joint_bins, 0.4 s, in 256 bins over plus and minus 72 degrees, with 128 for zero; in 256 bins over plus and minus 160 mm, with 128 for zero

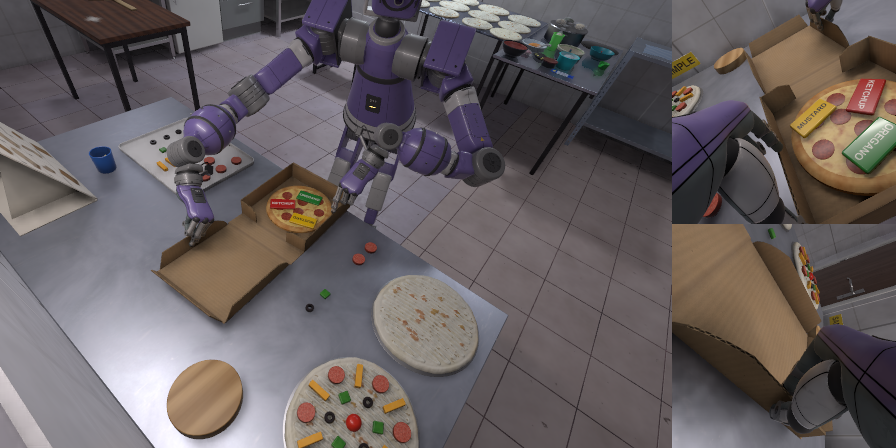R joints 80 27 -40 43 82 -47 -91, 727 -240 43, 54 -12 -83, 34 94 9, 0, tips 15 39 124, 17 51 125, 6 44 63, -10 42 56. L joints 67 43 -63 131 30 -81 65, 419 54 67, -3 -14 -99, -98 21 0, 57, tips 15 3 124, 15 -94 126, 6 -44 67, -10 -42 59. Torso joints 453. Base. Camera 1154 236 759, -67 -17 -72, -37 92 12

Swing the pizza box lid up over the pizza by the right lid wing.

115 152 123 183 111 142 156 0 128 128 128 128 128 128 128 128 128 128 128 128 128 128 128 128 128 128 128 151 128 129 128 128 127 128 128 128 131 128 129 131 127 128 128 128
